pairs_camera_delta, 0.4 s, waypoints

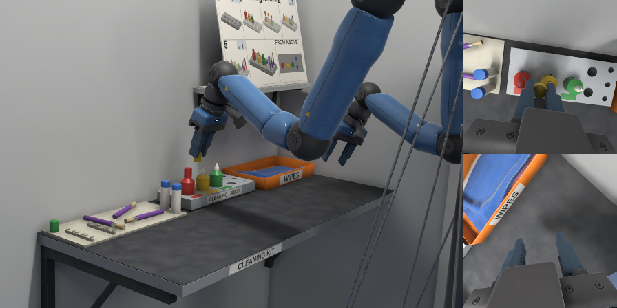R 309 13 2033, -37 82 44, 91 22 36, 50. L -89 -7 1809, -31 86 40, 63 -13 77, 20. Base. Camera 517, 5 -98 -21

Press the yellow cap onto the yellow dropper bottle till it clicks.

R: position x=+0 y=+0 z=+0 | L: position x=+13 y=+14 z=+26 rotation rx=+0.2 ry=+0.1 rz=-0.1 grip=-20 | base forward=+0 left=+0 turn_left=+0.0
